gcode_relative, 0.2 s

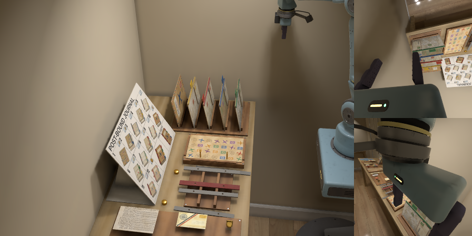R 350 -291 389, 0 0 -100, 0 100 0, 72. Base. Camera 452 1393 1240, 17 -78 -61, -98 -17 -5

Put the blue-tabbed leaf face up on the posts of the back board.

M100 (base) 0.0 12.6 0.0
